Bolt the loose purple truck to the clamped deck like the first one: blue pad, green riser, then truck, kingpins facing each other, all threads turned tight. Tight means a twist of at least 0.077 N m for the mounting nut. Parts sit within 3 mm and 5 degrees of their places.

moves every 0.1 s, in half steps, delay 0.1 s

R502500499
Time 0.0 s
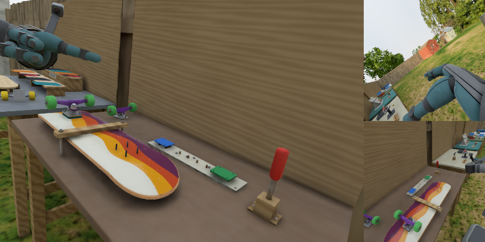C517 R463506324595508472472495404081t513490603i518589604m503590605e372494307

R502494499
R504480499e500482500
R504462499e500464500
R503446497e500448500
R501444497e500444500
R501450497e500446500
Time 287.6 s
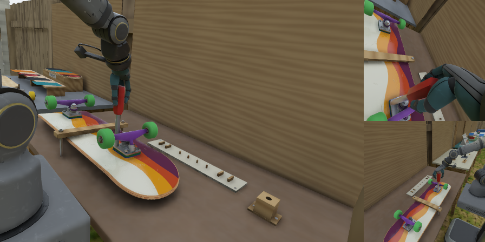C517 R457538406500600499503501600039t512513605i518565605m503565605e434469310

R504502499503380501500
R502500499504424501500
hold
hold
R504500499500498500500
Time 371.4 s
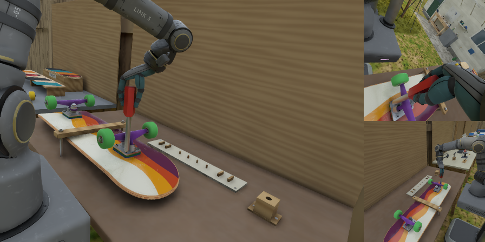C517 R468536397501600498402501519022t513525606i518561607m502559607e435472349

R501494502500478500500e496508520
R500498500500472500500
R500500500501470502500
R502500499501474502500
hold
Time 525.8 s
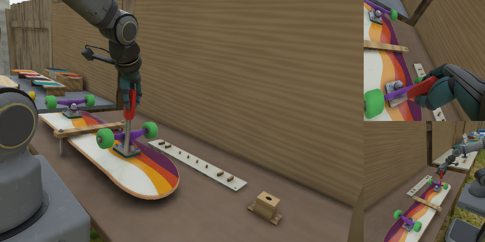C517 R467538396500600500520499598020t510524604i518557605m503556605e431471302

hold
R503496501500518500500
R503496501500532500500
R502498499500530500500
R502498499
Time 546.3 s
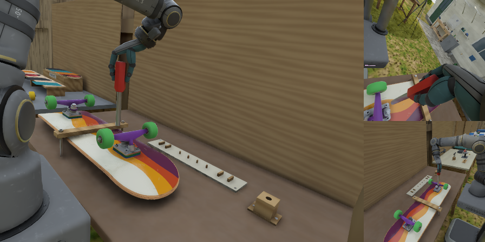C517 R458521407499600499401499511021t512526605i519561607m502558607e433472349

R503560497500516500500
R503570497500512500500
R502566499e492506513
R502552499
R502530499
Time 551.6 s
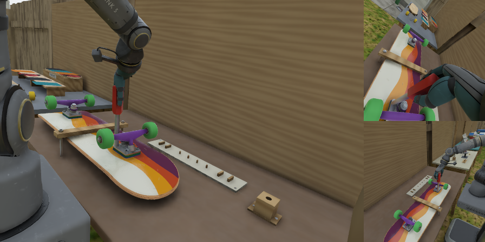C517 R457538405499600500462499592025t511524605i519563607m502560607e443469312

Rt501489500i499506499m501508499
Ri499502499m501504499
Rt502495499i499499499
hold
hold
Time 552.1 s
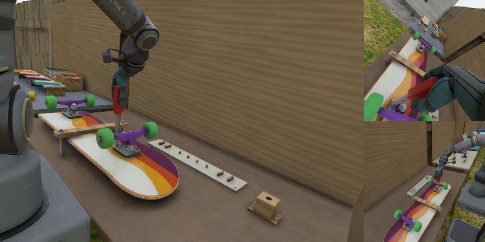C517 R457538405499600500448499585040t512514605i518566605m503566606e444468317

Ri500499500m500499499
hold
hold
R500500500500502500500t500504500i500496500m500496500
Rt500509500i500491500m500491500
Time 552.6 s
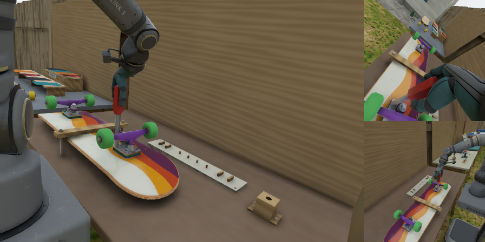C517 R457538405499600500448499585039t513514604i518565605m503565605e444468317

R503502501500504500500t500503500i499498500m500499500
R503502501500504500500t501512498i499492498m500497499
R503500501500506500500t502522494i499486496m500493498
R500500500499506498500t503527490i500482494m501490497
R500496500499508498500i500482494
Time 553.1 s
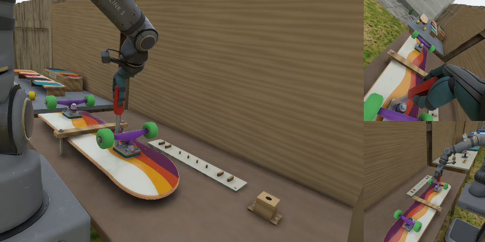C517 R457538406499600500451499587022t513523604i517558605m503558605e443468316

R502494499500512500500t502526490i499481494m500491497
R503494501500530500500m500490497
R503496501500550500500
R502498499500564500500
R502498499502566499500
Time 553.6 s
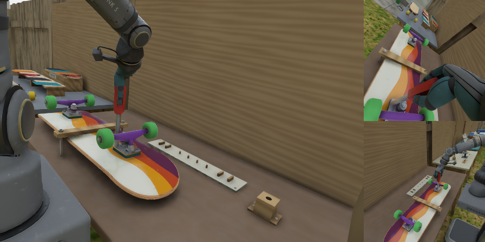C517 R457538406500600500469500595022t512523604i517557605m503558605e443469312

R502498499502546499500
Rt507526490i500483495
R503498501501508502500t509525491i500485495
R503498501t510523491i499486495m500491496
Rt509522492m500492497
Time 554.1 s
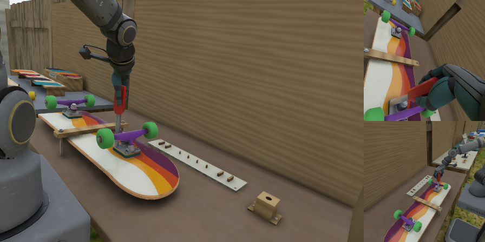C517 R457538406500600501494499600021t509523604i519556605m503558605e439469308

Rt509520493i498487496m500493498
R502498499500512500500
R502498499500532500500
R502498499500538500500t509520493i498487496m501494498
R502498499500530500500
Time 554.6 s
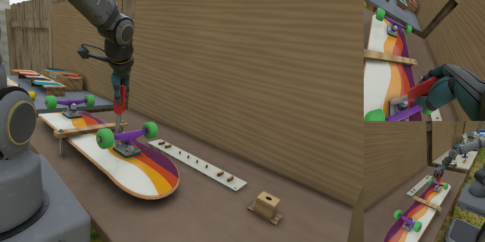C517 R457538406499600501504499600021t509523604i519556605m503557605e438469308

Rt511519494i498488496
Rt512518494
Rt513518494
hold
Rt510514496i498491497m500496498
R503502501500500500500t503505499i499497499m500499499
R503504501500498500500t500499500i500501500m500501500
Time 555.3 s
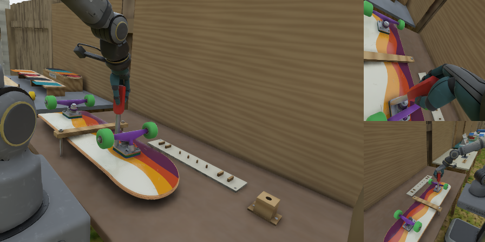C517 R457538406499600501513499599021t509523604i519557605m503557604e435469307

R502504499500492500500t500499500i500501500m500502500
R502504499498480501500t500498500i500501500m500502500
R502502499498446501500t501498500i500502500m500503500
R503500501500412500500t501493500i500505500m500506501
R503498501502418499500t503493500i499507500e548500530
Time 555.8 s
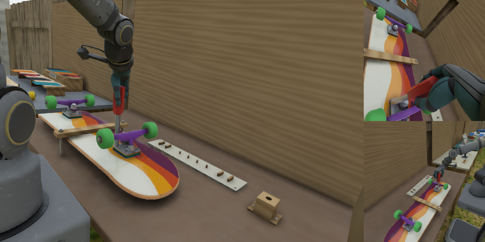C517 R457538406499600500494500600027t508520604i519560605m503560605e438469308

R503498501502450499500i499504500
Rt503497501
R502500499m500501500
hold
hold
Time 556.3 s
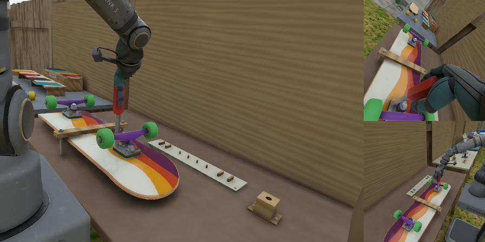C517 R457538406500600500465500594039t512513605i518565605m503565605e444469312

hold
hold
hold
hold
Rt501504500i500497500m500497500
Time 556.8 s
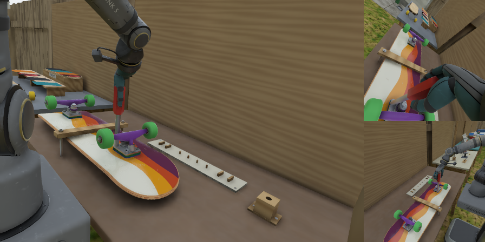C517 R457538406500600500465500594039t512513605i518565605m503565605e444469312

R502500499500502500500t501509500i500492500m500491500
Rt501504500i499498500m500499500
Rt501513497i499492498m500496498
R503496501500502500500t500504500i500496500m500495500
R503494501500504500500t499499500i500501500m500496500
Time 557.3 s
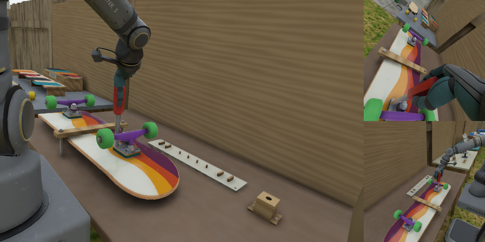C517 R457538406500600500466500594025t513522604i517559605m503560605e444469312

R503494501500510500500t500505499i500498500m501500500
R502496499500516500500t502518494i500491497m500498498
R502498499500534500500t502521493i500488497m500496498
R502498499500552500500t502518494m500494498
R502498499500566500500t502520493i499486496m500493498
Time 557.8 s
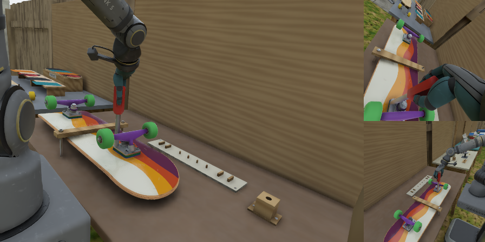C517 R458538406500600500479500598022t512524603i518558605m503559605e442469310

R500498500500566500500t504520493i498485496
R501498502500548500500t506523491i498484494m500493497
Rt509524490i498483494
Rt511525490
Rt513525490i498485495
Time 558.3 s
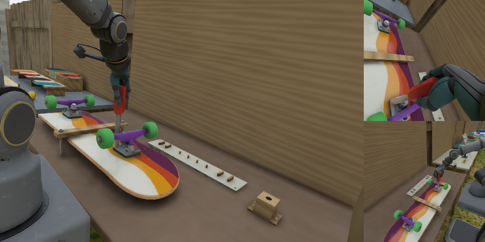C517 R457538406500600500513500599020t506525603i519556604m503558604e435469307

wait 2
R504500499t507513497i499492498m500496499
R504502499500498500500t499500500i500499500m500499500
R504502499500492500500t500499500i500501500m500501500
R502502499500478500500t501499500i500502500m500502500
R502502499498442501500t501499500i500502500m500503500
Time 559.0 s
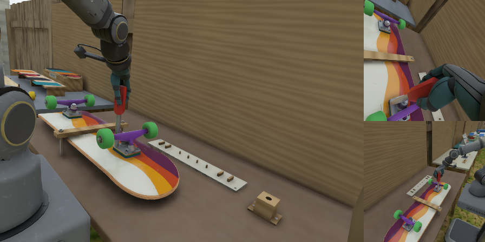C517 R458538406500600500510500599023t505523603i519558605m503559604e435469307

R503502501498410501500t501498500i500503500m500503500
R503500501500418500500t503491500i500507500m500506500
R503500503502450499500t505492501m500504501
Rt505494501m501502501
Ri499500500
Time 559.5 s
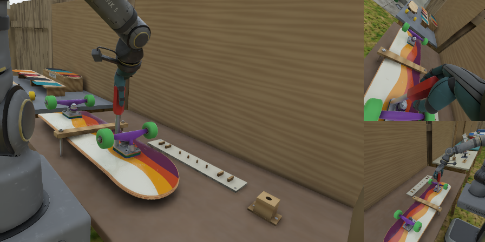C517 R458538406500600500465500594037t509515604i519565605m503565605e443469312

Rt502499500
hold
Rt501500500
hold
hold
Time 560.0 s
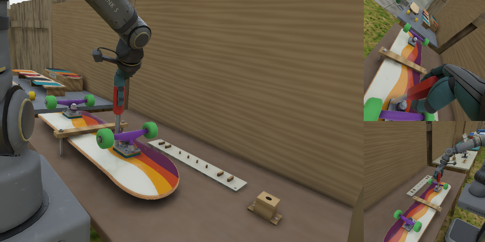C517 R458538406500600500465500594038t512514604i518565605m504564605e443469313

hold
Rt500503500i500497500m500496499
R502498499501502502500t500509500i500492500m500495499
Rt500510500i500490500m500495500
Rt500504500i500496500m500496500
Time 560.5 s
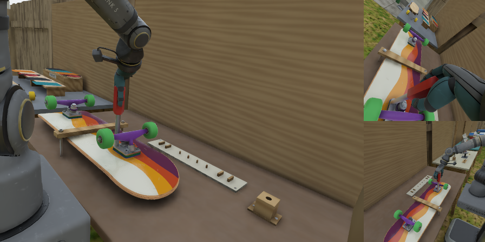C517 R458538406500600500465500594029t512519604i518560605m504561605e443469312

R500496500500502500500t500498500i500501500m500496500
R500494500500504500500t501500500i500499500m500498500
R500494500500510500500t501512497i500492498m500498499
R502496499500520500500t502521494i499487496m500495498
R502498499500536500500t502518495i499489497m500496498
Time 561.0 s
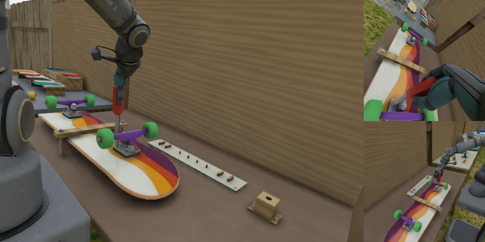C517 R457537406500600500469500595023t512522604i518557605m504557605e443469312

R502500499500554500500t502519494i499487496m500495498
R502500499500566500500m500496499
R503500501502566499500t504519494i500485496m500495499
R503500501502548499500t507520494
Rt509523492i499483494m500494498
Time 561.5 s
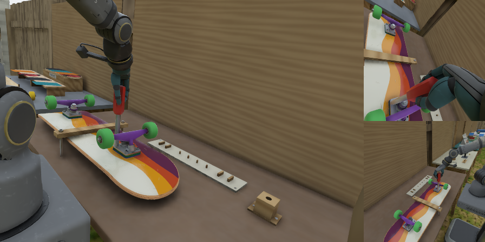C517 R457538406500600500508500600020t507524603i519556605m503556604e437469308

Rt511524491i498483494m500494498
Ri497483494
Rt512522492i497484494
Rt512520493i497486495m501495498
Rt507510498i499492498m500498499
R502502499498500501500t500501500i501500500m499500500
R502504499498494501500t500499500i501501500m500501500
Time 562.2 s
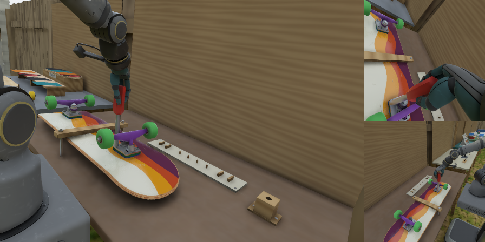C517 R457538406500600501514499599020t507524604i520556605m503556604e435469307

R502504499500486500500t500499500i500502500m500502500
R503504501500460500500t501498500i500502500m500502500
R503502501500422500500t501498500i500502500m500503500
R503500501500408500500t503492500i499507500m500507500e558500533
R503498501501432502500t504493501i498506500
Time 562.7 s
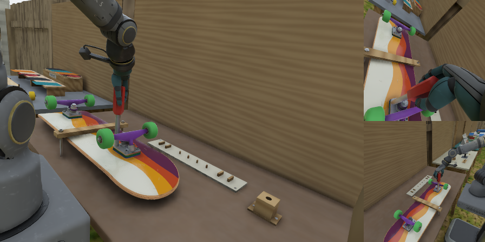C517 R457538405500600500486500599026t507521604i520560605m503559604e439469308

Rt504494501i498504500m501505501
Rt503497501
Rt502499500
Rt502500500
Rt501504500i500498500m500498500
